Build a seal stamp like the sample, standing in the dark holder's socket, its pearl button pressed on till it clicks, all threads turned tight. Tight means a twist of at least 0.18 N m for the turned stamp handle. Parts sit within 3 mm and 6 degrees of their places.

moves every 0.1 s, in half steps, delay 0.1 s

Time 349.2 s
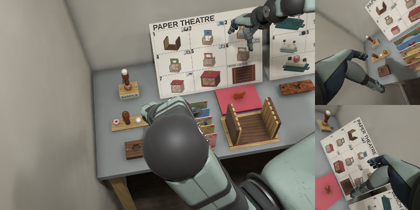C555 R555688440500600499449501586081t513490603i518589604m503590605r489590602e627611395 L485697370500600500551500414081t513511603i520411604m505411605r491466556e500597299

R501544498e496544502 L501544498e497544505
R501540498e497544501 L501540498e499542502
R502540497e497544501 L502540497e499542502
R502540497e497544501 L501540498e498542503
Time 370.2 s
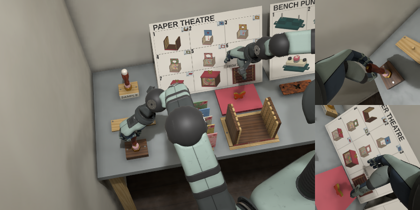C555 R555723440500600499449501586081t513490603i518589604m503590605r489590602e627646395 L462731382500600500597500526020t513478604i521445605m506447605r491464547e506646336

L502510497
L502510497
L501510498
L499506497
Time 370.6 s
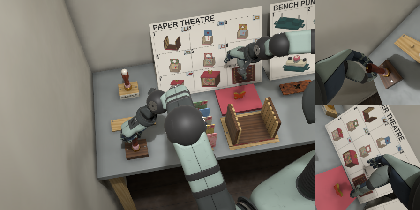C555 R555723440500600499449501586081t513490603i518589604m503590605r489590602e627646395 L463734382499600500597501526020t513478604i521445605m506447605r491464547e505647337

L499502497
hold
hold
L501502498498504499500
L501502498498510499500
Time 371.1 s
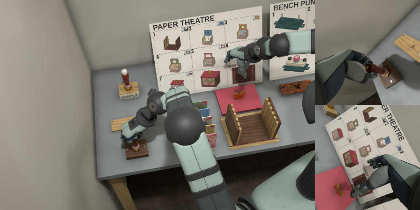C555 R555723440500600499449501586081t513490603i518589604m503590605r489590602e627646395 L463734382499600500597501526020t513478604i521445605m506447605r491464547e505647337

L499502497501520498500e486496485
L499502497501534498500
L498502496501556498500
L498502496500578500500
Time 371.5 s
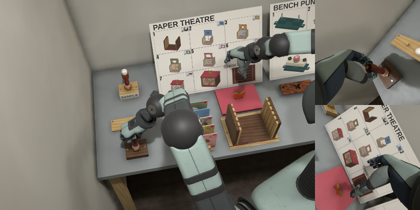C555 R555723440500600499449501586081t513490603i518589604m503590605r489590602e627647395 L463734382500600500599500512020t513478604i521445605m506447605r491464547e503646334

L498502496501598498500
L498500496501610498500
L497500498503614499500
L498500499503616499500
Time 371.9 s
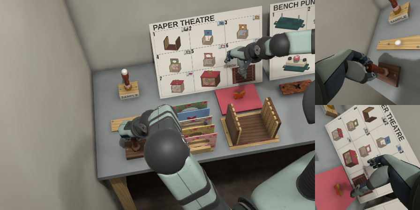C555 R555723440500600499449501586081t513490603i518589604m503590605r489590602e627647395 L462734382500600499585499447020t513478604i521445605m506447605r491464547e493641317

L497500501503618499500
L497500501503618499500t502483495e427552442
L499498502503618499500
L499500502503618499500
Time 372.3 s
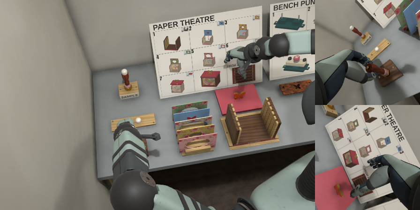C555 R555723440500600499449501586081t513490603i518589604m503590605r489590602e627647395 L461735382501600499516499401020t514478604i521445605m506447605r491464547e477648300

L502500501503618499500
L502500501503616499500
L504500500503616499500
L504500500500612500500t499484495i498510497m499508497
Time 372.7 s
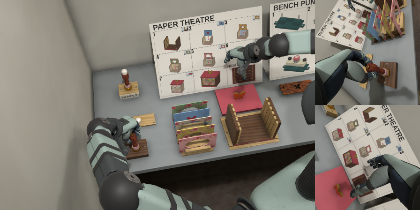C555 R555723440500600499449501586081t513490603i518589604m503590605r489590602e627647395 L461735383501600500436501423020t515478604i521445605m506447605r491464547e471657306

L503500499500586500500
L503500499500556500500
L504500498500542500500
L504500498500538500500
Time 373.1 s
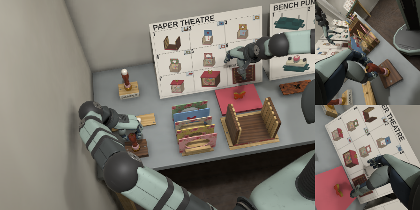C555 R555723440500600499449501586081t513490603i518589604m503590605r489590602e627647395 L461735383501600500403501476020t515478604i520445605m505447605r491464547e470665320

L503500499500538500500
L503500499500544500500
L504500498500570500500
L504502498500598500500
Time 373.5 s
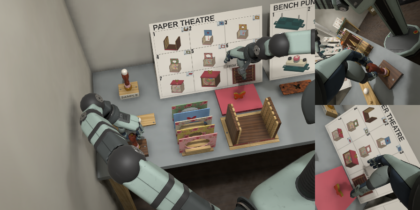C555 R555723440500600499449501586081t513490603i518589604m503590605r489590602e627647395 L462735383501600500400501506020t515478604i520445605m505447605r491464547e471669327

L505502499500612500500t498484495e537538572
L505502496500616500500e547520566
L505502496500616500500e558500559
L503502495500612500500
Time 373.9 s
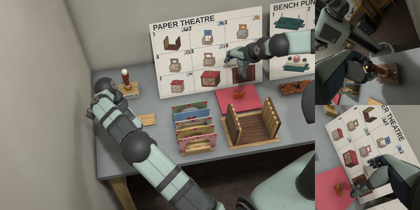C555 R555723440500600499449501586081t513490603i518589604m503590605r489590602e627646395 L462735383501600500433500574020t514478604i520445605m505447605r491464547e478675340

L503502495500592500500
L501500494501566498500e536496525
L501500494499536497500
hold
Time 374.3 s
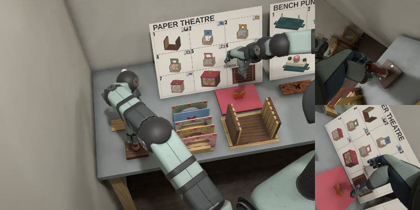C555 R555723440500600499449501586081t513490603i518589604m503590605r489590602e627647395 L462735383501600500495500600020t513478604i520445605m505447606r491464547e489672348

hold
hold
L501500498502496501500t500492498i499505499m500504499
L501502498501494503500t501500500i500499500m500501500
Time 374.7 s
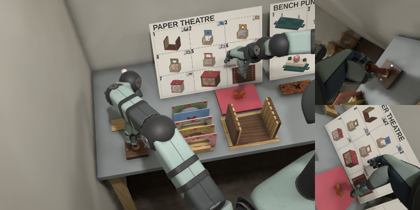C555 R555723440500600499449501586081t513490603i518589604m503590605r489590602e627647395 L462735383501600499500501600020t513478604i520445605m505447606r491464547e490672348

L502502497499490502500t500501500m500499500
L502502497500484500500i500499500
L499500497500468500500t500501500i500499500m500499500
L499498497500450500500i500499500m500499500
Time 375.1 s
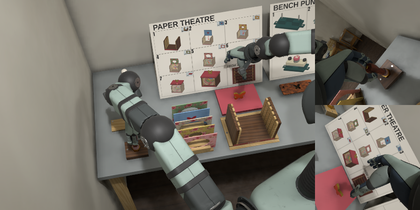C555 R555723440500600499449501586081t513490603i518589604m503590605r489590602e627647395 L463735382500600500492501600023t513480604i520443605m505446606r491464547e489672348

L499498497502424501500t500505500i500495500m500495500
L500496500502402501500t500506500i500494500m500491499r500501504
L498494499501390503500t500504500r500502505
L499496497501390503500t500501500m500496500r500502506
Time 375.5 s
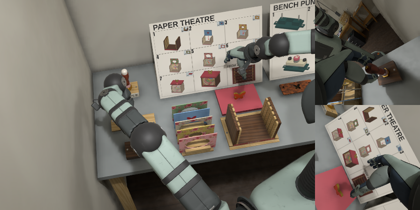C555 R555723440500600499449501586081t513490603i518589604m503590605r489590602e627647395 L462735383500600500442500582031t513484604i520439605m505441606r491464548e482672342

L501496498502390504500t500499500m500499500r500501504
L503496499501390505500r500500503
L503496499500390504500r500500502
L503496499500390504500
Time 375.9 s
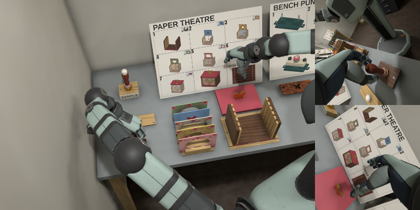C555 R555723440500600499449501586081t513490603i518589604m503590605r489590602e627647395 L462734383497600500401497513035t513485604i520437605m505437605r491466554e474666328

L502498501499390506500
L500498500497390505500
L500498500497390505500e498472432
L500498500495390504500
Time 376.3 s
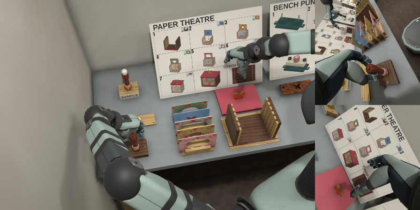C555 R555723440500600499449501586081t513490603i518589604m503590605r489590602e627647395 L462734383496600495423494437035t513485604i520437605m505437605r491466555e472657311

L498498499495392504500
L497498501495390501500
L499498502495390501500
L500498500495390501500
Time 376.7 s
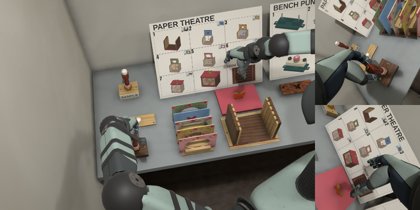C555 R555723440500600499449501586081t513490603i518589604m503590605r489590602e627646395 L462734383501599489493489401035t513484604i520437605m505437605r491466555e474651302

L499498497496390500500
L501498498497390498500
L501500498497390498500e543490573
L499500497497390498500
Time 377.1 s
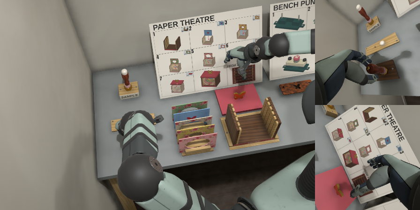C555 R555723440500600499449501586081t513490603i518589604m503590605r489590602e627646395 L461734382510599490567485427035t513484604i520437605m505437605r491466555e483645311

L499500497498388496500
L502500497499388497500
L503500495498390499500
L503500495500394500500
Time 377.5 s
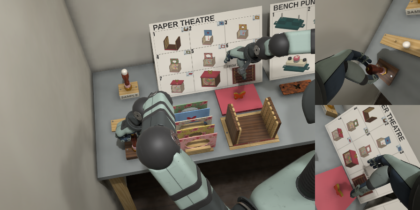C555 R555723440500600499449501586081t513490603i518589604m503590605r489590602e627646395 L462734383518598500598482500035t513484604i520437605m505437605r491466555e492647326

L503500495500412500500
L503498495500436500500e525524545
L502498497500466500500
L499498497499488502500
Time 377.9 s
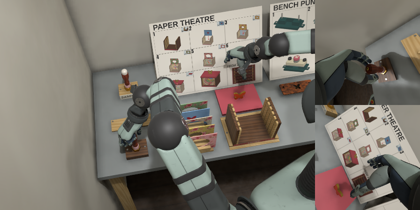C555 R555723440500600499449501586081t513490603i518589604m503590605r489590602e627646395 L462734382515598511578482559035t513484604i520437605m505437605r491466555e497652338

hold
L499500497
hold
hold
L501498498t500497500i500504500m500504500
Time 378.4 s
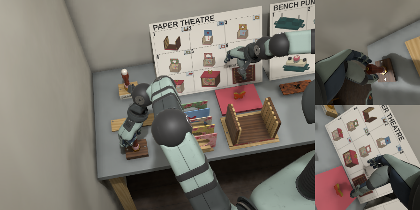C555 R555723440500600499449501586081t513490603i518589604m503590605r489590602e627647395 L462734382513598511575483564035t513484604i520437605m505437605r491466555e498653339

Lt500496500i500505500m500505500
L498498499t500496500i500505500m500505500
L498498499500502500500t500496500i500506500m500505500
Lt500496500i500506500m500505500
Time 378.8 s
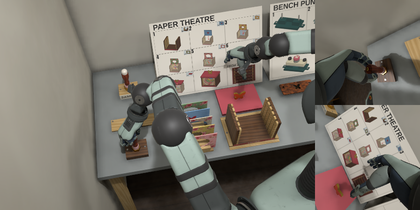C555 R555723440500600499449501586081t513490603i518589604m503590605r489590602e627647395 L462734382513598511575483563027t513481604i520442605m505442605r491466555e498653339

Lt500496500i500506500m500505500
Lt500498499i499502499m500501499
Lt500492498i499504498m500503498r500500499
Lt501485496i499506498m500506497r500500497
L501500498501504498500t501484496i499507498m500507497
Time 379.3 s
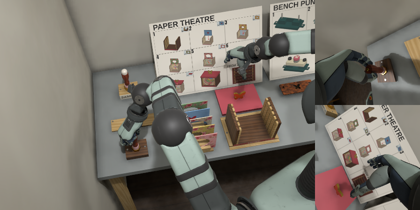C555 R555723440500600499449501586081t513490603i518589604m503590605r489590602e627647395 L462734383514599511576483563022t513480604i520445605m505444605r491466555e498653339

L503498499501510498500i499508498
L502498501502520501500m500507498r500500498
L500498500502534501500r500500498
L501498498501556498500r500500498
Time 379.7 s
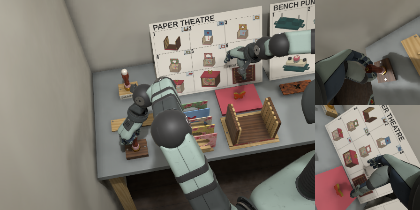C555 R555723440500600499449501586081t513490603i518589604m503590605r489590602e627647395 L462734383514598510582483554021t513479604i520446605m505445605r491466552e498652338

L500500500501576498500
L500500500501596498500r500499498
L502498501501608498500
L502498501503614499500
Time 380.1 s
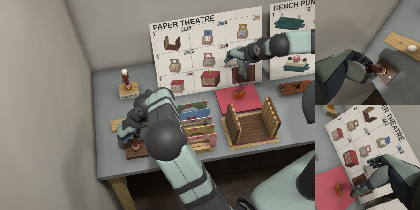C555 R555723440500600499449501586081t513490603i518589604m503590605r489590602e627647395 L462734383518598499598482497021t513479604i520446605m505445605r491466549e495646329

L502498501503614499500r500499498
L503498499501616498500
L503498499501616498500
L504498500501616498500
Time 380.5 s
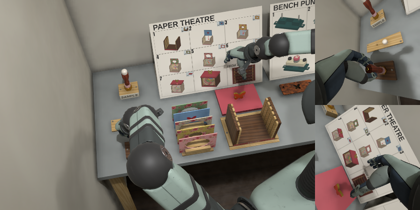C555 R555723440500600499449501586081t513490603i518589604m503590605r489590602e627647395 L462734383512598486562482424021t513479604i520446605m505445605r491465547e487644314

L505498499502616501500
L505498499502616501500
L504498498500616500500
L505498496500616500500
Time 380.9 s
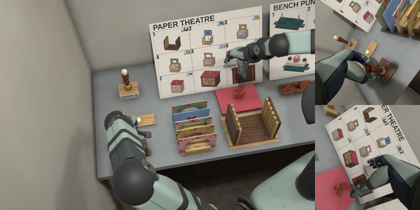C555 R555723440500600499449501586081t513490603i518589604m503590605r489590602e627647395 L462734383497598483484483403021t513479604i520446605m505445605r491465547e479648308

L505498496501616498500
L505498496501614498500
L503498495500614500500
L503498495502616501500
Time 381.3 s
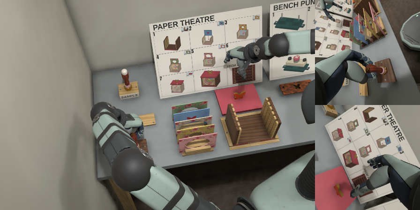C555 R555723440500600499449501586081t513490603i518589604m503590605r489590602e627647395 L462734383486599491416483448021t513479604i520445605m505445605r491465547e477653316

L501498494500616500500
L500500493500616500500
L501500494500616500500
L500500496500614500500
